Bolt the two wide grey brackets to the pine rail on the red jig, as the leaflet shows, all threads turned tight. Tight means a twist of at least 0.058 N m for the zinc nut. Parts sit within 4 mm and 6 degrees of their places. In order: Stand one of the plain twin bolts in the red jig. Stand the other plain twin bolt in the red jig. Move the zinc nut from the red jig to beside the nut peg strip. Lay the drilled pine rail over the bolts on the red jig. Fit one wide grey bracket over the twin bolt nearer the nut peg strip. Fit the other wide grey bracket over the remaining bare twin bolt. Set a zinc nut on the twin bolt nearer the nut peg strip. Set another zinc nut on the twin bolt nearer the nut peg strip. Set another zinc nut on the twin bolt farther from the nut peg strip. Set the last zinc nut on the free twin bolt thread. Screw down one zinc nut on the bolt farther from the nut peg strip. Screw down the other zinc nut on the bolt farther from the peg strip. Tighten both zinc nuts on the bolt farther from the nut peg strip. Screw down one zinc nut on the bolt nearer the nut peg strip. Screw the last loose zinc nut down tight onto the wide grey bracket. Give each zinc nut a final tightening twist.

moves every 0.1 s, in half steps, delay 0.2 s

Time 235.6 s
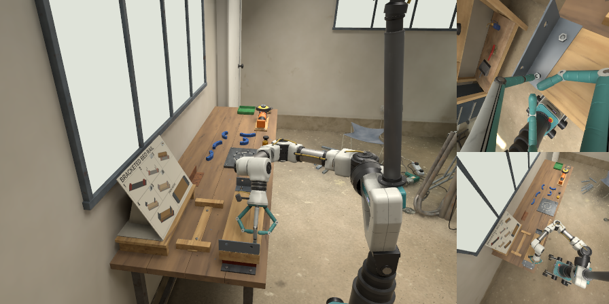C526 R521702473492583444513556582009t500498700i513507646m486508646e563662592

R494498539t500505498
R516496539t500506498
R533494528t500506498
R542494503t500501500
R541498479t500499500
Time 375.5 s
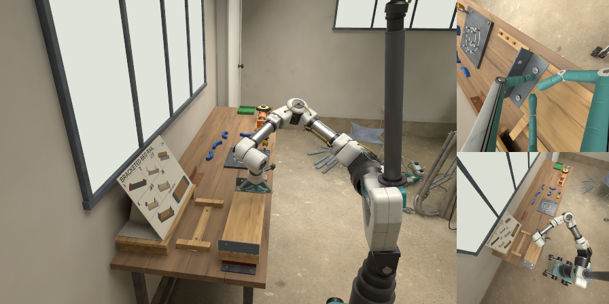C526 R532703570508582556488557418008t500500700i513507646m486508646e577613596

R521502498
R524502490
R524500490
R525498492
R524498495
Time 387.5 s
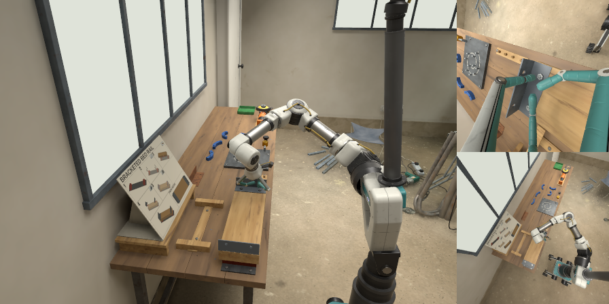C526 R535700573522583552468556424008t500500700i513507646m486508646e578614597

hold
R503498490496472501500
R504496483493442503500e529488519
R506496476493420503500e540482525
R507500475498414501500
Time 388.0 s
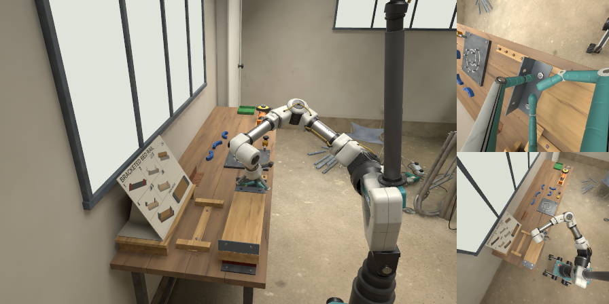C526 R534700573518583553474555421008t500500700i513507646m486508646e578614597

R508510477504418500500
R507518480507428501500
R513514488505452502500
R519508499503476501500
R522502506
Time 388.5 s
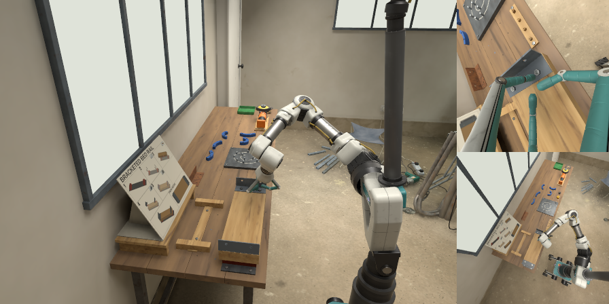C526 R533703569483583553525556421008t500500700i513507646m486508646e586611603

R523500508
hold
R517500506501502497500
hold
hold
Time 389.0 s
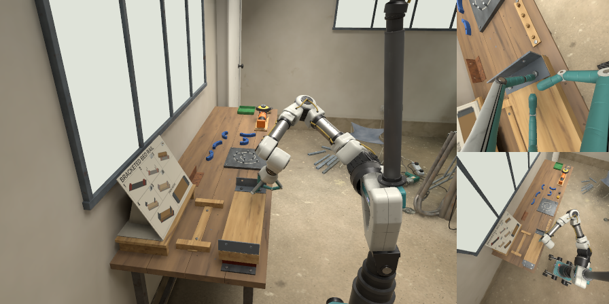C526 R535703569479583553527556422008t500500700i513507646m486508646e589612605

Rt500499500
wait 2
R520500507
R521500509
Rt500498500
hold
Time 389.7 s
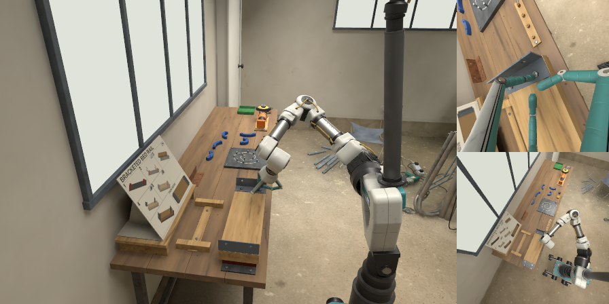C526 R535703570479583552527556422008t500501699i513507646m486508646e590612606

R521500509t500497501
hold
hold
Rt500496502
R519500510t500495502
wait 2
R519502510t500494502
R518502512t500493503
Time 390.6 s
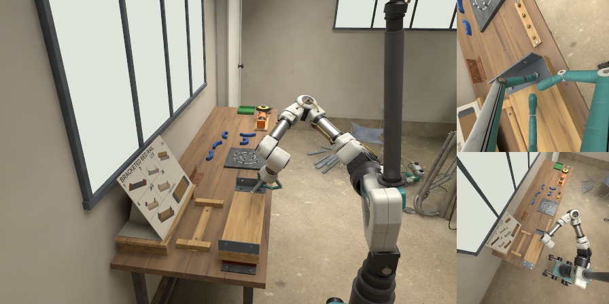C526 R535703570479583552527556422009t500502699i513507646m486508646e590612606

R517502515
R517500515t500492503
R516500517t500491503
R516498517t500490504
R516496517t500489504
R512488513
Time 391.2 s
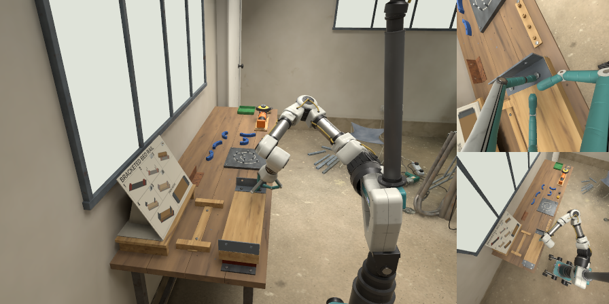C526 R534703571479583552527556422010t500503699i513507646m486508646e591613607

R498480501t500504498
R485480484t500506498e488488486
R478486472t500506498e475486476
R481492473
hold
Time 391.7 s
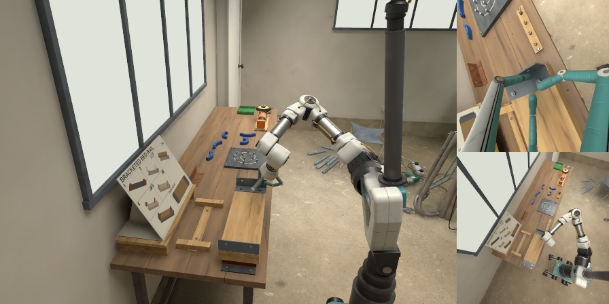C526 R535700573481583553527556422009t500498700i513507646m486508646e591611606

hold
hold
hold
hold
R500472494500496500500
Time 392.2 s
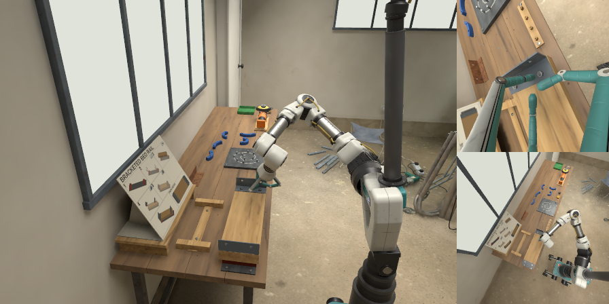C526 R533700571481583553527556422008t500500700i513507646m486508646e589610604

R498448486497488499500
R493446466494466496500
R488462449493444494500
R482482434494428496500e523504514
R480492428497424499500e521504515
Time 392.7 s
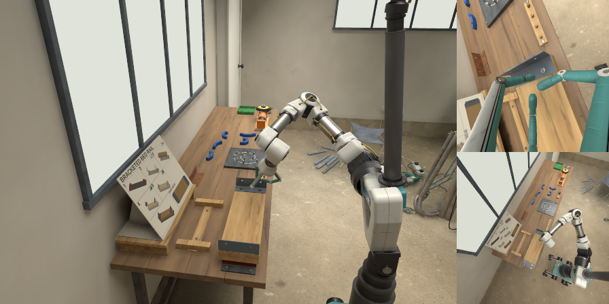C526 R531693566474584547541554426008t500500700i513507646m486508646e593609606

R481498426501422502500
R481500426503422503500
R479502427507420506500
R479504427508422510500e513518516
R478504425512422508500e507514512
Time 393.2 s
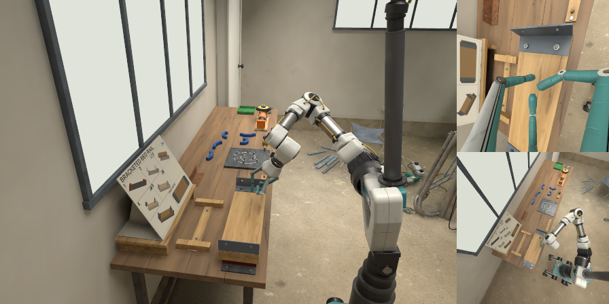C526 R525692549452584526575554462008t500500700i513507646m486508646e595610608

R476504424516422507500e499514507
R472504421519420503500e490514502
R472504421520420501500e487512499
R472502419520420496500e481512497
R470502419519420493500e475516493
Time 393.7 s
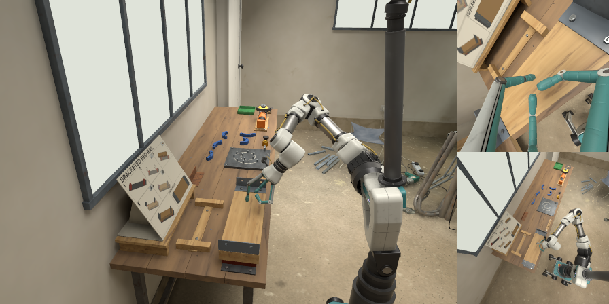C526 R519694531441580502580558517008t500500700i513507646m486508646e594611608

R468502420517420489500e469516487
R468500425514422488500e465524488
R468500427513422484500e455532486
R466500427509422484500e447544480
R465502428505420481500e439552477
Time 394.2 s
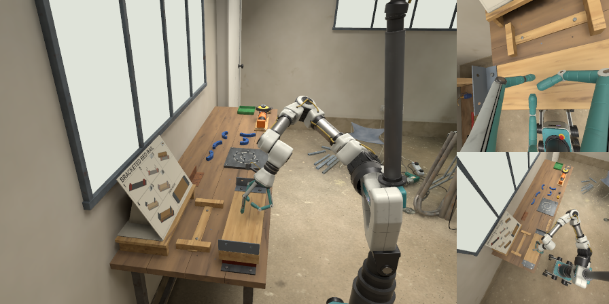C526 R513695514451585483562548562008t500500700i513507646m486508646e588613605

R465502430501420480500
R466504432496422480500
R468506431491422482500
R468508431485424484500
R469512433480424487500
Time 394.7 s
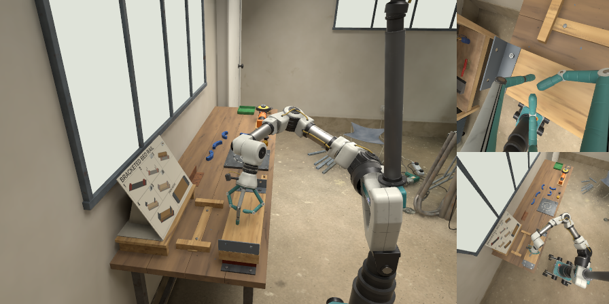C526 R507696496485592463518540590008t500500700i513507646m486508646e570626595

R470516437477430490500
R473522444475438493500
R480526456480454497500
R488526470485470500500
R496518484492484501500
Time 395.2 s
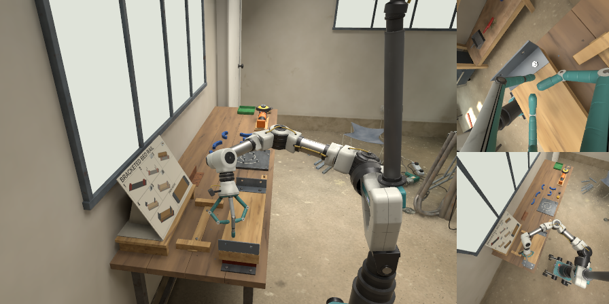C526 R503699484513585449481552583008t500500700i513507646m486508646e558640584

hold
hold
hold
R502500495
R500502494502502499500
R493504492e492496486
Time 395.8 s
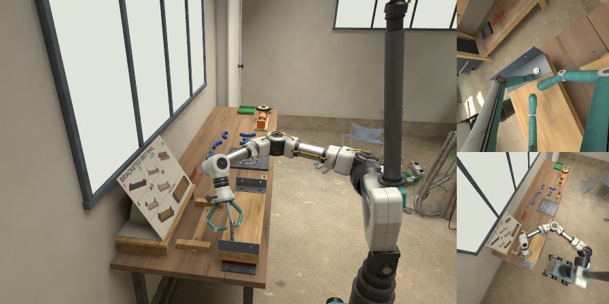C526 R502702481519582446472557578008t500500700i513507646m486508646e555646579

R485502489
R480500489
R480500489
R480500489
hold
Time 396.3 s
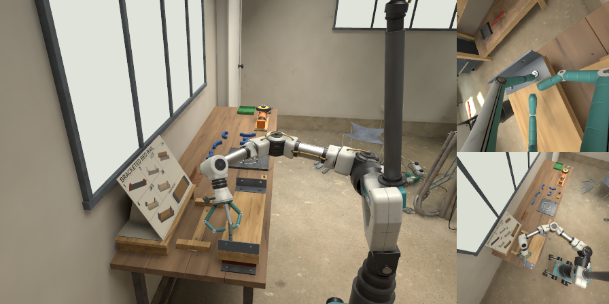C526 R500703480519583447473556578008t500500700i513507646m486508646e553646576

R483500490
hold
hold
hold
Rt500498501
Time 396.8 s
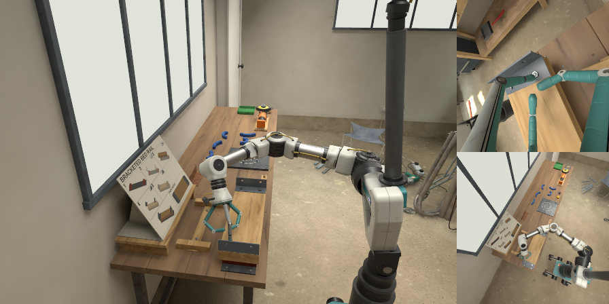C526 R500703479520583447473556578008t500501699i513507646m486508646e553646575

R485502491
hold
Rt500497501
R487500488
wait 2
Rt500496502
R487500488t500495502
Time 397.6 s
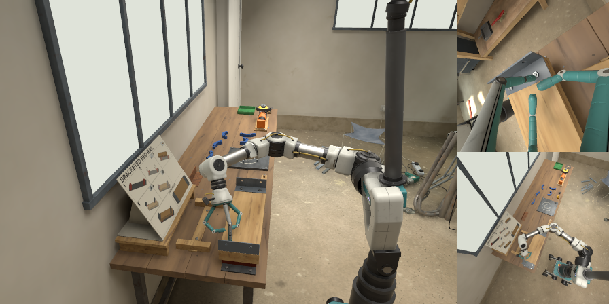C526 R500703479520583447473556578009t500502698i513507646m486508646e552646574

hold
Rt500494503
R488500486
hold
R489502483t500493503
R491502482t500492503
R492502480t500491504
R492500480t500490504
R491496478t500489504
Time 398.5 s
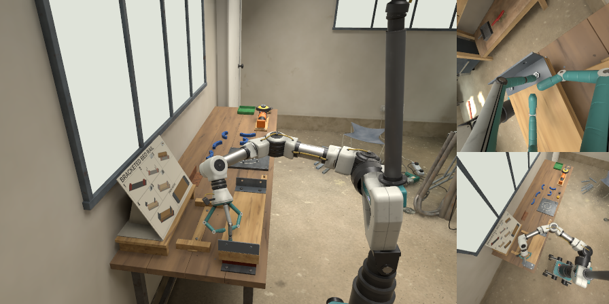C526 R500703478520583447473556578010t500503698i513507646m486508646e552645574

R492488480t500488505
R499482487t500496501
R514478509t500505498
R522484522
R519494520t500506498
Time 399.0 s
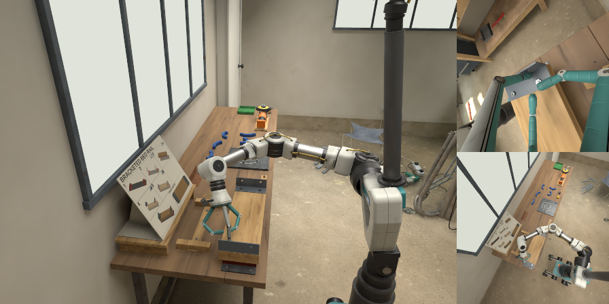C526 R499701475519583447473556578012t500494702i513507646m486508646e552644574

R511498511t500503499
hold
hold
hold
R504466499
R510434498
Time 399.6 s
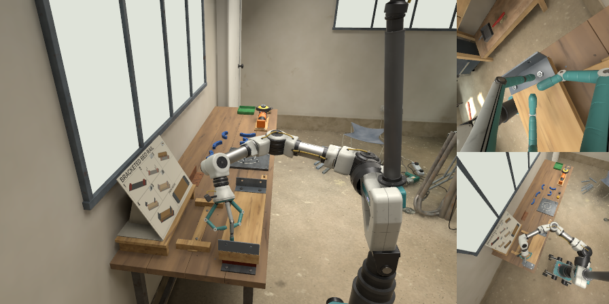C526 R501700478518583447473556578008t500500700i513507646m486508646e554644577

R538410493
R572416491
R598458491500498500500e532474547
R606506490e532496552
R587556491e524522544
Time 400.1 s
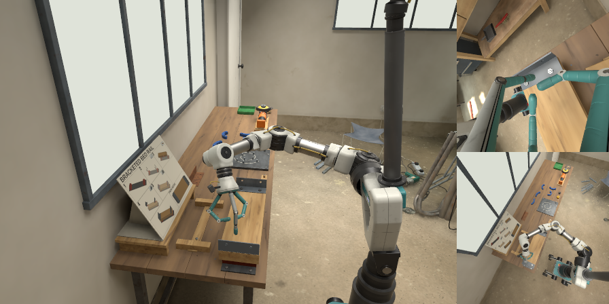C526 R507688478518583447473556578008t500500700i513507646m486508646e556638580

R560584493
R531582496
R516566496
R506536498
hold
